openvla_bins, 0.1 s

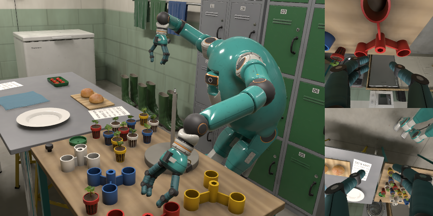R -27 -270 1778, -14 97 21, 78 24 -58, 61, tips 0 -40 145, 12 38 146, -12 38 146. L -24 251 889, -52 85 -8, 59 29 -75, 45, tips 0 32 145, 12 -30 146, -12 -30 146. Base. Camera 675, 3 -94 -35

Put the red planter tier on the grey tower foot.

128 128 128 128 128 128 124 128 128 128 128 128 128 128 128 128 126 131 127 129 120 126 92 128 128 128 128 128 128 128 128 128 128 128 128
